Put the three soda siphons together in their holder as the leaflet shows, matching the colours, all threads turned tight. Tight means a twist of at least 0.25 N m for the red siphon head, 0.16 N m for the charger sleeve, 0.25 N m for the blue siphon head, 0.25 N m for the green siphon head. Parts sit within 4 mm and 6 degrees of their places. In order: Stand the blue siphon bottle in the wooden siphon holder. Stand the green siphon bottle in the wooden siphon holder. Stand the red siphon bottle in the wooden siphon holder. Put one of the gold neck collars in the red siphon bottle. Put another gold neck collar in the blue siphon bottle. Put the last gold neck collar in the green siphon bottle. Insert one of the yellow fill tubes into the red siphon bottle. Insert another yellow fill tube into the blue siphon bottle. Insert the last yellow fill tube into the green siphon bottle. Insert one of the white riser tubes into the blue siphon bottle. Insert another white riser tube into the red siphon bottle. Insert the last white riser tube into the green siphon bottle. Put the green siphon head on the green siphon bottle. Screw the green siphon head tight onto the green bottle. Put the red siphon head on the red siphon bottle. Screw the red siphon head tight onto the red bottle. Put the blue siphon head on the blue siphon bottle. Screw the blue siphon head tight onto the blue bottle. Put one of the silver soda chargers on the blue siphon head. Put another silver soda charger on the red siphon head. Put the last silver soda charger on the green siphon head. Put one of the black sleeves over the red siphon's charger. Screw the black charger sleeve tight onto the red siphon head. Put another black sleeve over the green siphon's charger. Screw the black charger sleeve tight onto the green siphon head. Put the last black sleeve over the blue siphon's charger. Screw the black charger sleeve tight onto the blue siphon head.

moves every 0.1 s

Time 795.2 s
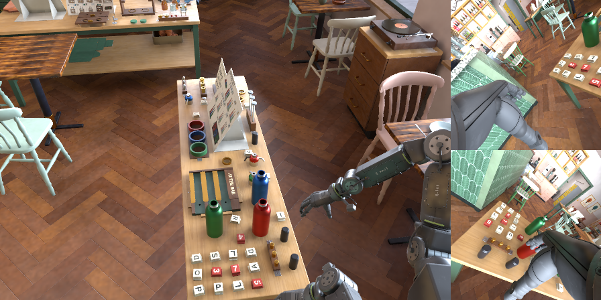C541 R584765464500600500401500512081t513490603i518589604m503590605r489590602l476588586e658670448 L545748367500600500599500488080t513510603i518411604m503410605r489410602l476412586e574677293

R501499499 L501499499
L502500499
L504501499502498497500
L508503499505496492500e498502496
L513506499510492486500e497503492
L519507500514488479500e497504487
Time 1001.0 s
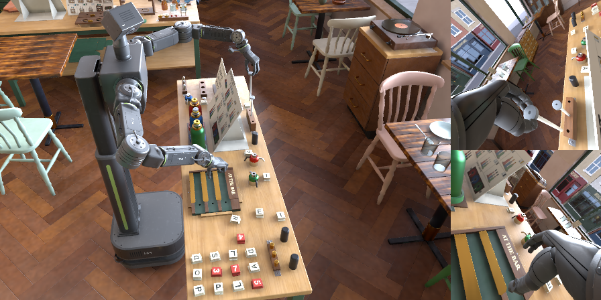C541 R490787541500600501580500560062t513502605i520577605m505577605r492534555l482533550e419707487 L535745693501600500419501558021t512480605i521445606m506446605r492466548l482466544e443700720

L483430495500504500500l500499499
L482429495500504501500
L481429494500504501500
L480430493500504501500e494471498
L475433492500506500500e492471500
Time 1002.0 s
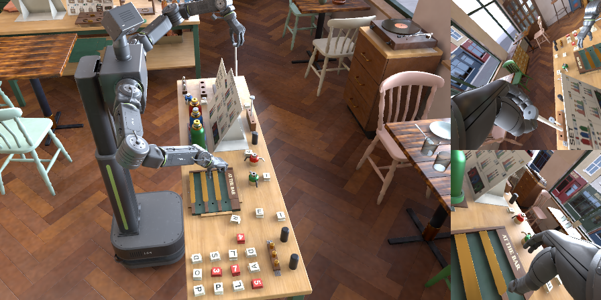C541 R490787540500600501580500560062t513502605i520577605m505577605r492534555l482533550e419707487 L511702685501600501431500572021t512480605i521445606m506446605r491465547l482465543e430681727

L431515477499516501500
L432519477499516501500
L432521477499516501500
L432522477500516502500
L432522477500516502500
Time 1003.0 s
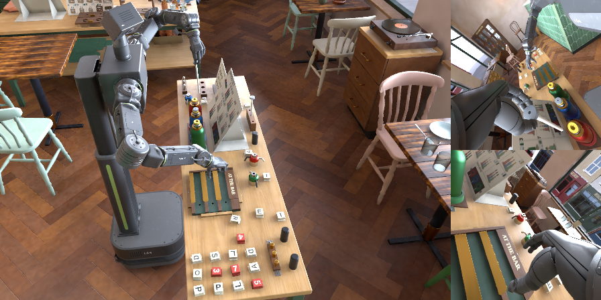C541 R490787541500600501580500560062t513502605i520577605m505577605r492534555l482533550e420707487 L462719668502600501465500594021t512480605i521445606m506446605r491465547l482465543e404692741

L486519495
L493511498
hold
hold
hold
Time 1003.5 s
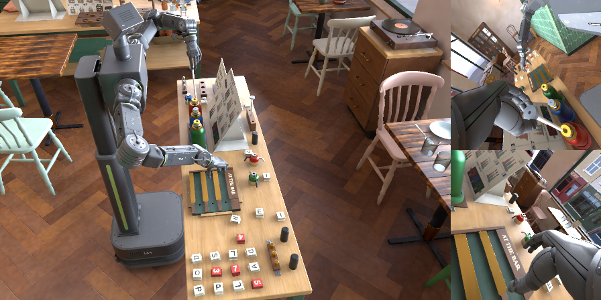C541 R490787541500600501580500560062t513502605i520577605m505577605r492534555l482533550e420707487 L459724667501600500468500595021t512480605i521445606m506446605r491465547l482465543e402694741

L499499500
hold
hold
hold
L500500500
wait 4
L498499502499500501500
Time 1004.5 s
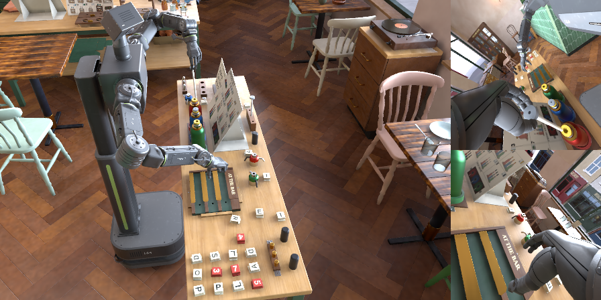C541 R490787541500600501580500560062t513502605i520577605m505577605r492534555l482533550e420707487 L459724667501600500468500595021t512480605i521445606m506446605r491465547l482465543e402694741

L498498503499500502500
L498498505498500503500
L498498505498500503500
L498498504499500503500
hold
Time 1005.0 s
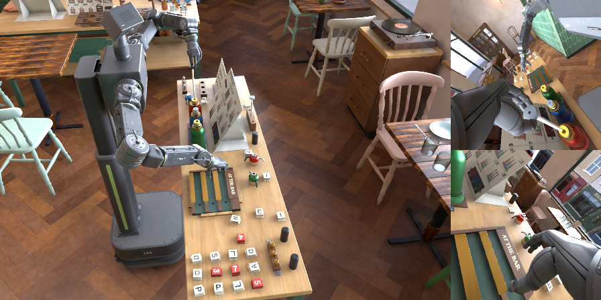C541 R490787541500600501580500560062t513502605i520577605m505577605r492534555l482533550e420707487 L459723668497600498468501595021t512480605i521445606m506446605r491465547l482465543e402695741

L499499501
hold
hold
L499501500
L499503500
L499505500
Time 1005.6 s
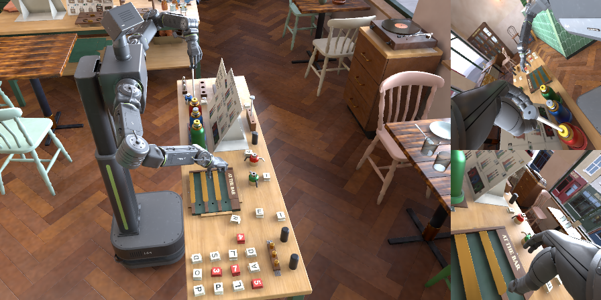C541 R490787541500600501580500560062t513502605i520577605m505577605r492534555l482533550e420707487 L459723668496600498468501595021t512480605i521445606m506446605r491465547l482465543e402695741

L499507500
L499509501
L499511501
L499518501
L499526500
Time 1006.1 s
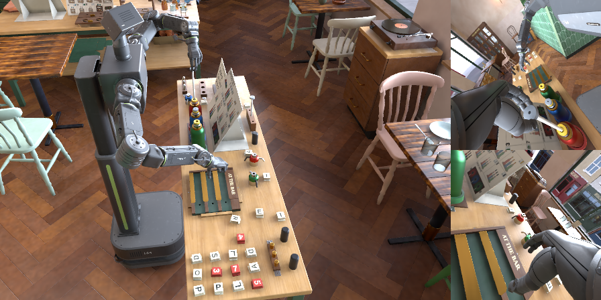C541 R490787541500600501580500560062t513502605i520577605m505577605r492534555l482533550e420707487 L459727669496600498468501595021t512480605i521445606m506446605r491465547l482465543e402696742

L499535500
L498541500
L498544500
L498545500
L498546500t503484496m499506498r500499499
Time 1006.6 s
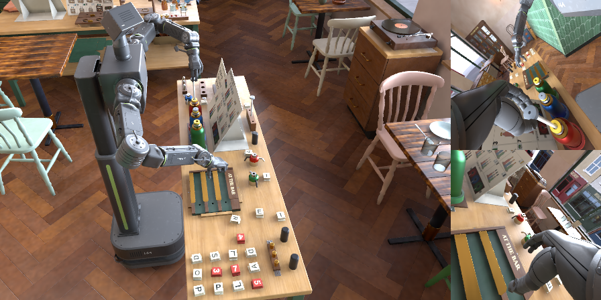C541 R490787541500600501580500560062t513502605i520577605m505577605r492534555l482533550e420707487 L459743668496600498468500595021t512480605i521445606m506446605r491465547l482465543e401700742

L499546500
L499546500
L499546500500500499500
L498545500
L498541500e507507499
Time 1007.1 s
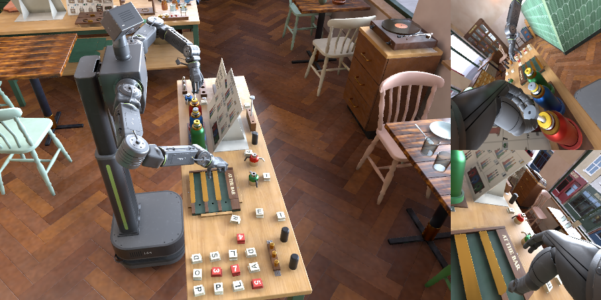C541 R490787541500600501580500560062t513502605i520577605m505577605r492534555l482533550e420707487 L459762668496600498468501595021t513480605i521445606m505446605r491464547l482465543e402705742

L498533500
L498524500
L498514500
hold
hold
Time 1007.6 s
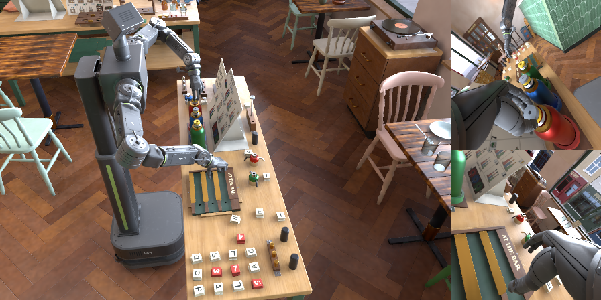C541 R490787541500600501580500560062t513502605i520577605m505577605r492534555l482533550e420707487 L459771668497600498468501595021t513480605i521445606m505446605r491464547l482465542e404706741

hold
Lt501488497i499507498m500504499
Lt500496499i500503499m500501499
Lt500501500i500499500m500499500
Lt500501500i500499500m500499500
Lt500502500i500498500m500498500
Lt500502500i500498500m500497500
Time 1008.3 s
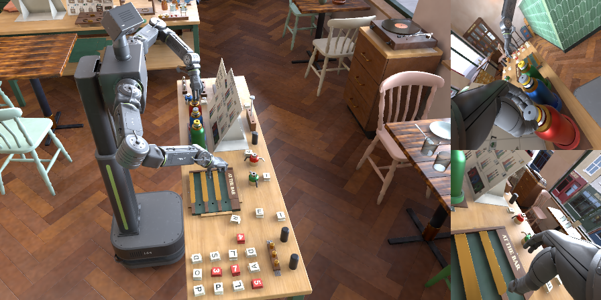C541 R490787541500600501580500560062t513502605i520577605m505577605r492534555l482533550e420707487 L459771668497600498468501595025t513482605i521443606m505444605r491464547l482465542e404706741

Lt500505500i499493500m500494500r500501501l500500501
Lt500506500i499491499m500491500
Lt500504500r500500504l500501503
Lr500501504l501502505
Li500499500r500501506
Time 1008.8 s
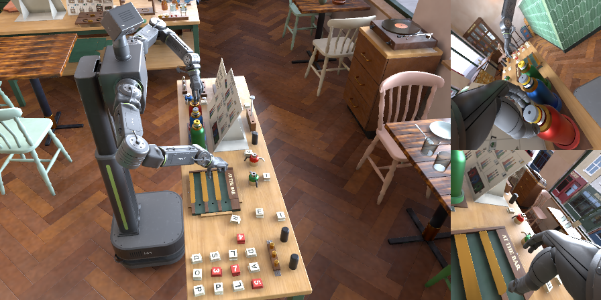C541 R490787541500600501580500560062t513502605i520577605m505577605r492534555l482533550e420707487 L459771668497600498468501595040t512487605i520434605m505435605r492465550l482466546e404706741

Ll500500503
L500498500t500499500r500500503l500500501
L500488501l500500501
L504477501500499500500r500500501l500500501
L516469503500496500500
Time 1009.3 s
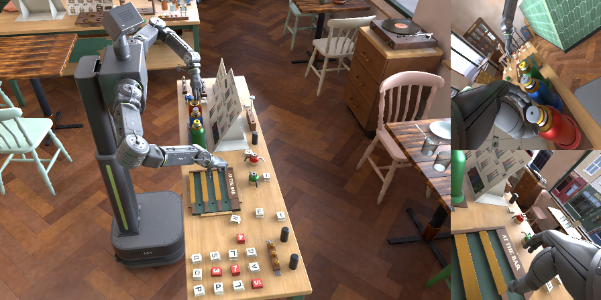C541 R490787541500600501580500560062t513502605i520577605m505577605r492534555l482533550e420707487 L459769669497600498468501595040t512487605i520434605m505434605r492466555l482467549e404706741

L531466505500492500500
L548469507500489499500
L559473509500486499500
L565476509500485499500e537491487
L567478510501484499500e538489486
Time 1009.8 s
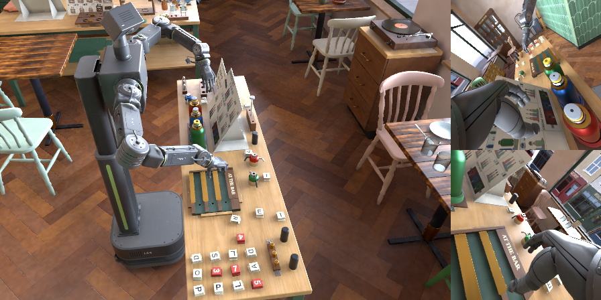C541 R490787541500600501580500560062t513502605i520577605m505577605r492534555l482533550e420707487 L477757671497600498455501589040t512487605i520434605m505434605r492466555l482467549e412703739

L568478510501484498500e539489484
L569479510501483498500e540490481
L569480510501483498500e540491479
L570483510501483498500e542491475
L570489510501483498500
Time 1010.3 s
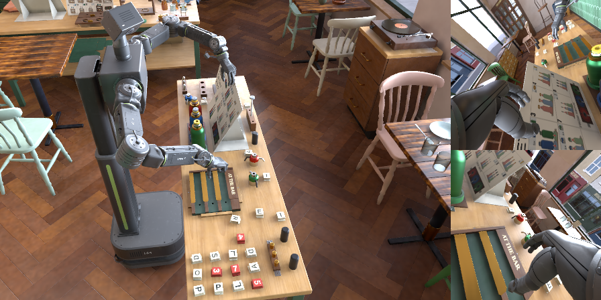C541 R490787541500600501580500560062t513502605i520577605m505577605r492534555l482533550e419707487 L505749675498600498436500577040t512487605i520434605m505434605r492466555l482467549e428699731

L570498510502484498500
L565514510502484498500
L558530509502486498500
L548544508501488498500
L538551507501490498500
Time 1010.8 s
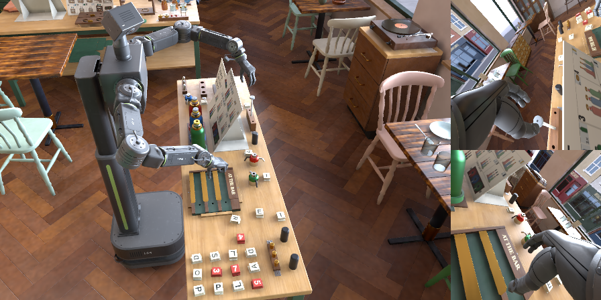C541 R490787540500600501580500560062t513502605i520577605m505577605r492534555l482533550e419707487 L530755678499600499422500563040t512487605i520434605m505434605r492466555l482467549e444702719

L527547505e520523474
L517538504501495498500e516518480
L509524502e510513487
L503514502e505507493
Le504503496
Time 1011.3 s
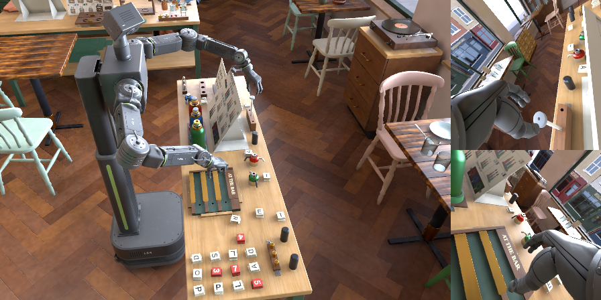C541 R490787540500600501580500560062t513502605i520577605m505577605r492534555l482533550e419707487 L538769679500600499418501558040t512487605i520434605m505434605r492466555l482467549e449709712

hold
hold
L499499500500500500500
hold
hold
L497506502
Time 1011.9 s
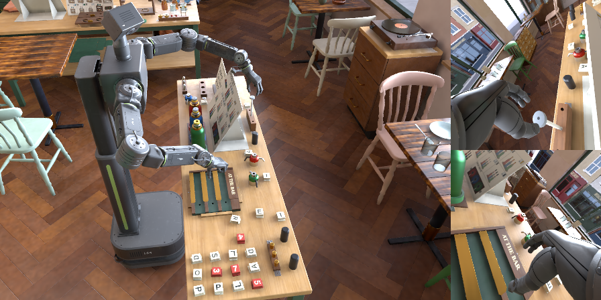C541 R490787540500600501580500560062t513502605i520577605m505577605r492534555l482533550e419707487 L538769679500600500418500557040t512487605i520434605m505434605r492466555l482467549e450709711

L496512503
L496517503
L497517502
L498514501
L498511500
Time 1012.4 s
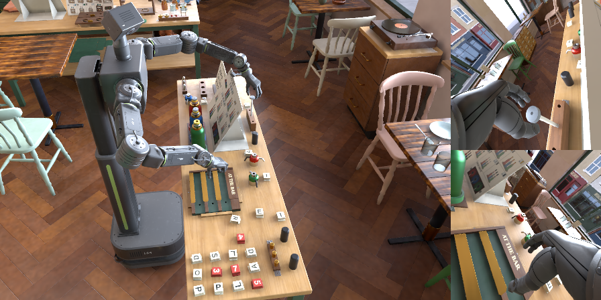C541 R490787541500600501580500560062t513502605i520577605m505577605r492534555l482533550e419707487 L538775680500600500418500557040t512487605i520434605m505434605r492466555l482467549e449712711

L498507500
hold
hold
Lt500497500i500503500m501502500l501501501
Lt500495500i500505500m501505500
Lt500495500i500505500
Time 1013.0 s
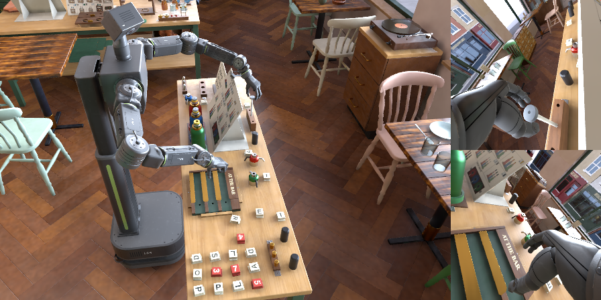C541 R490787541500600501580500560062t513502605i520577605m505577605r492534555l482533550e419707487 L537777680500600500418500557035t513485605i520437605m506436605r492466555l482467550e449713711

Lt500495500i500505500m500505500
Lt500496500i500505500m500505500
Lt500496500i500505500m500505500
Lt500495500i500505500m500505500
Lt500499500i500501500m499500500
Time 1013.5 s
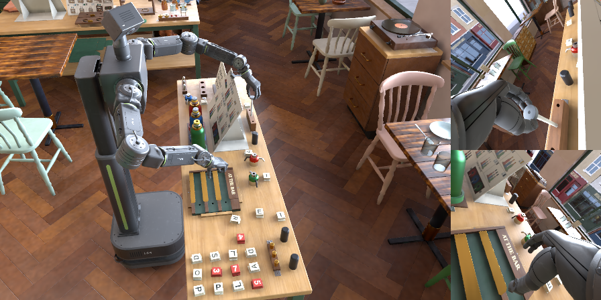C541 R490787540500600501580500560062t513502605i520577605m505577605r492534555l482533550e419707487 L537777680500600500418500557024t513480605i520443606m506444605r492466555l482468550e449713711

Lt501493498i499502499m499502499l500500499
Lt501487496i499505498m500504498r500500498l500500498
L499498501t501484495i499507498m500507497
L499488501t501486496i499508498r500500498l501500498
L499475501m500507498r500500498l501500498
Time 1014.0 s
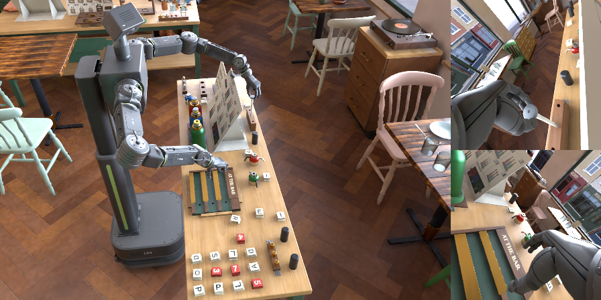C541 R490787541500600501580500560062t513502605i520577605m505577605r492534555l482533550e419707487 L538775680500600500418500557022t513478604i520443605m505444605r492466553l483468548e449713711

L498462500r500500498
L498452500r500500498l500500498
L498446500
Re502500500 L498444500i499508498r500500498l500500498e499472503
L497443499500501501500
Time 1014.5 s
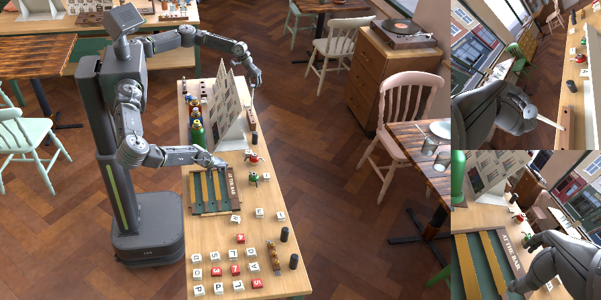C541 R490787541500600501580500560062t513502605i520577605m505577605r492534555l482533550e419707487 L537756680501600500418501557022t513478604i520443605m505444605r492466550l482467545e448704714

L495441497r500500498l500499498
L491438494500503500500
L487434491500505500500
L484431489500506500500r500499499l500499499e495469501
L482430487500507500500e495468499
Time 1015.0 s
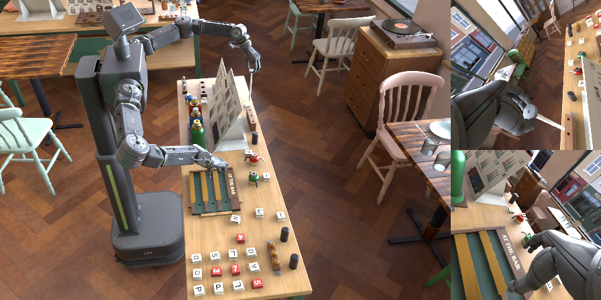C541 R490787541500600501580500560062t513502605i520577605m505577605r492534555l482533550e419707487 L534731677501600500421500562022t513478604i520443605m505444605r492466548l482466543e446693716

L482430486500507500500e496468496
L480431484500508500500e497470494
L475435480500510501500r499499499l500499500e496472494
L469441475500512501500
L460456467500516501500
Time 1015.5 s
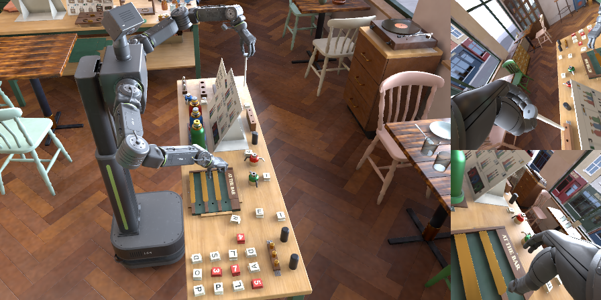C541 R490787540500600501580500560062t513502605i520577605m505577605r492534555l482533550e419707487 L525706669501600500430500571022t513478604i520443605m505444605r491465547l482465543e444681715

L453473461500519500500
L448490457500521500500
L445501455500522501500e492500508
L444509455499523501500e494502507
L444514454499523501500
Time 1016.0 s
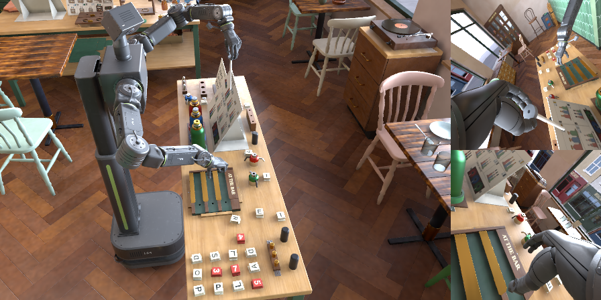C541 R490787541500600501580500560062t513502605i520577605m505577605r492534555l482533550e419707487 L505703652501600501453500588022t513478604i520443605m505444605r491465547l482465543e440679718

L444517454499523501500
L445518454499523501500
L445519454499523501500e506505496
L445519454499523501500
L444520454499523501500
